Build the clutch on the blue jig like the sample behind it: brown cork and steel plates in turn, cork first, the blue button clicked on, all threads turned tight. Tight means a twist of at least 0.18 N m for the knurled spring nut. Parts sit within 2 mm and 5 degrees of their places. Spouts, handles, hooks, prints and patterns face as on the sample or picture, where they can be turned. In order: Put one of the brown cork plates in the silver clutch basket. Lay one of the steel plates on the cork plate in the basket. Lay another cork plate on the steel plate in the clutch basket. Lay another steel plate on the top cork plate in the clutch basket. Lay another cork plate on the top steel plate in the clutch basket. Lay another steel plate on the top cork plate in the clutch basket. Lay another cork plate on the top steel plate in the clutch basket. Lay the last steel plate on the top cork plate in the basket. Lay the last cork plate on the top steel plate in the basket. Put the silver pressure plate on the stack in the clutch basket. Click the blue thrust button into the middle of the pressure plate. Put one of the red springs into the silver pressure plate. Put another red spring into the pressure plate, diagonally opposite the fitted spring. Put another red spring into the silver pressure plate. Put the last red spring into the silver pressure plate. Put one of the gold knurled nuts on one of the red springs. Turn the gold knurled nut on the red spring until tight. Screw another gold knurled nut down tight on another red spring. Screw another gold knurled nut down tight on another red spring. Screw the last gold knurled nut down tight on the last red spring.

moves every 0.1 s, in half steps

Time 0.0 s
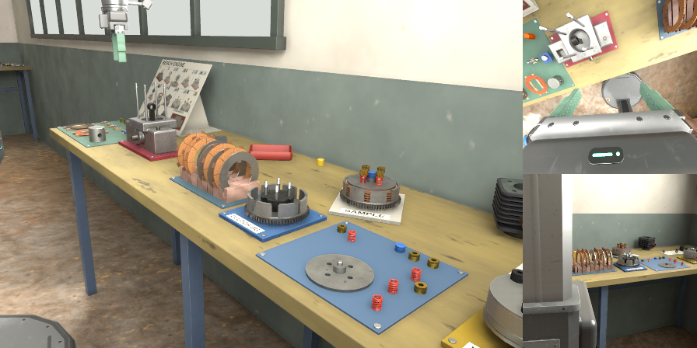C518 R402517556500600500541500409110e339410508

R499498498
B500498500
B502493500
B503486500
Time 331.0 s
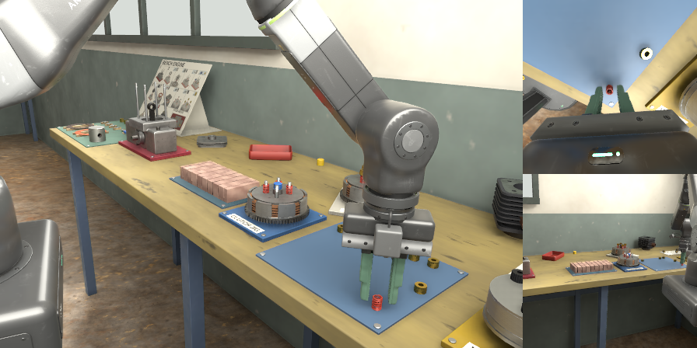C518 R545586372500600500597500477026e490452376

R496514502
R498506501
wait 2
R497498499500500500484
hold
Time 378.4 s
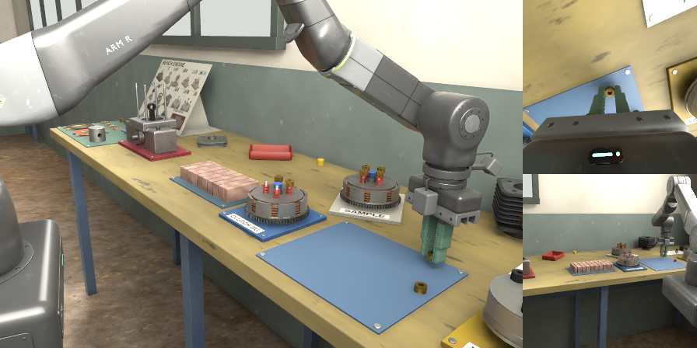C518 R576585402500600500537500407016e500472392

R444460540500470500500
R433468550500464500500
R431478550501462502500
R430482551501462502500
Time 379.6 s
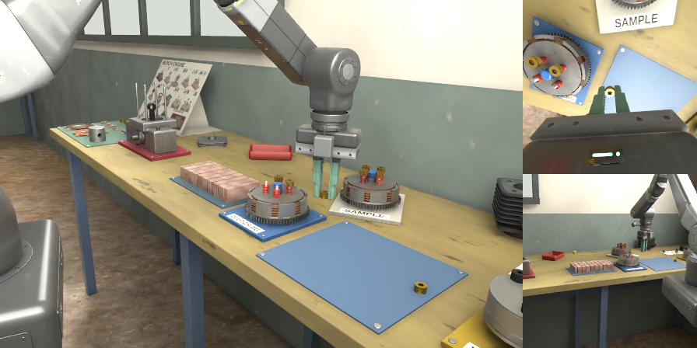C518 R532570433500600500594500465016e471447407

R430482551500460500500
R430482549501462502500
R430482549501462502500
R430480549500462500500
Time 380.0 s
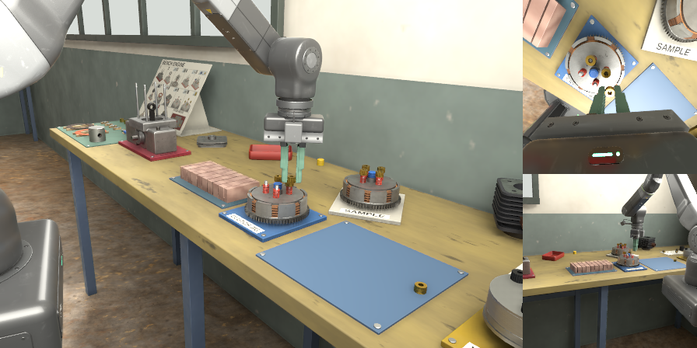C518 R517567445500600500600500494016e461442411

R434484547500464500500
R452500533500474500500
R473518518501486502500
R489516505501494502500
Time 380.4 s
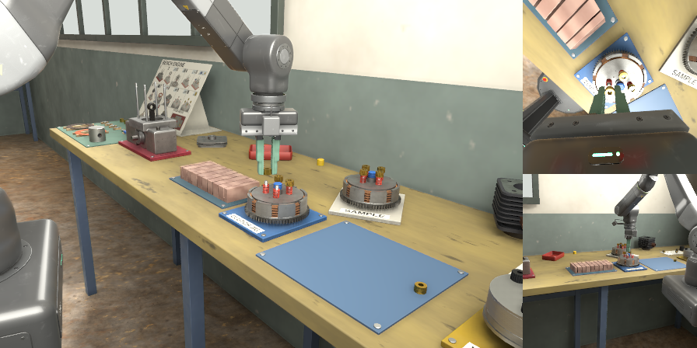C518 R507567452500600500599500514016e455441414

hold
R499498498
hold
hold
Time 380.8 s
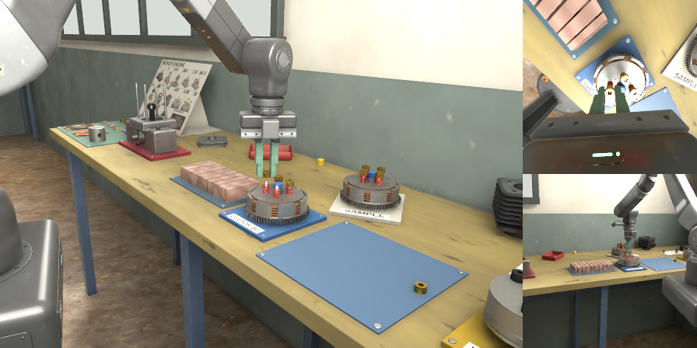C518 R507568453500600500599501515016e455441415

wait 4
R500498496
hold
hold
hold
R498504496
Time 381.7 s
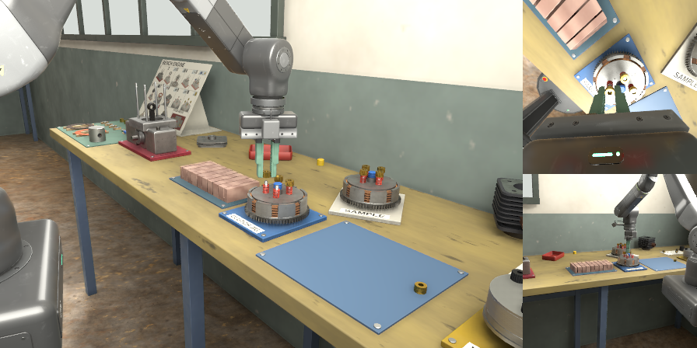C518 R507568452500600500599500515016e455441415

R499512494
R500514496
R499510498502506499500
R499504498501538497500
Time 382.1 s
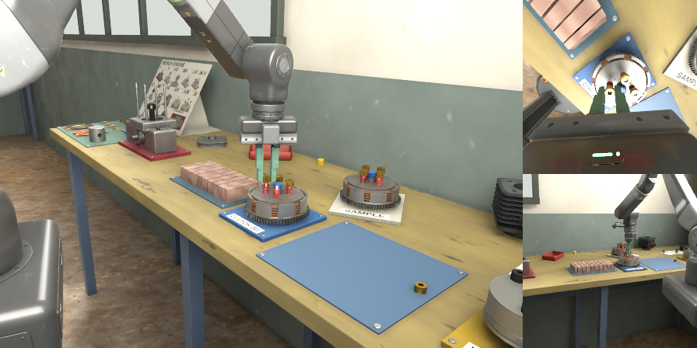C518 R507570452500600500599500513017e456442416

R499502498500574500500
R499500498500590500500
R501500497500592500500
R501500497500592500500
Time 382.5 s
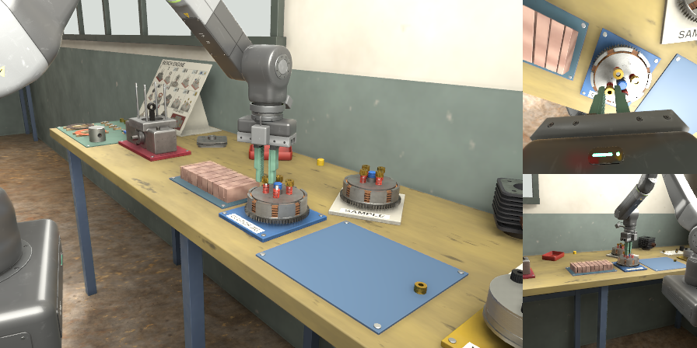C518 R506571452500600500589500454016e456443416

R501500497500588500510
R501500497500556500504
hold
hold
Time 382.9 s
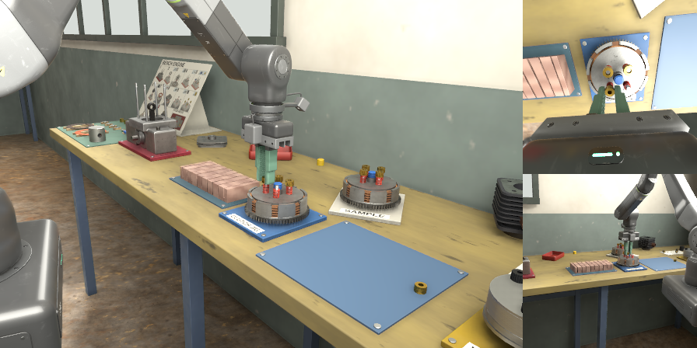C518 R506571452500600500562500422022e456443416

hold
hold
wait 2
R502496495
R505494493
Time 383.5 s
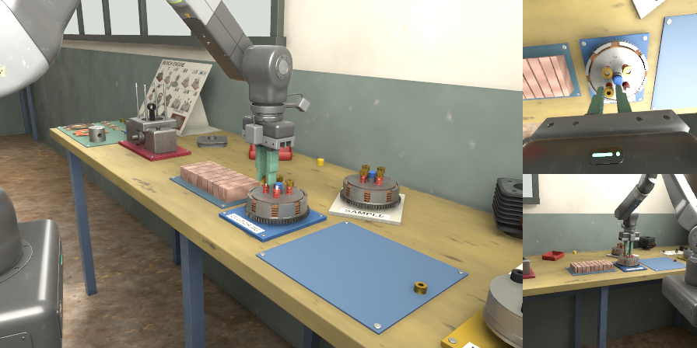C518 R507571452500600500562500422021e457443416

R516494501
R523494511
R514496515
R496496513
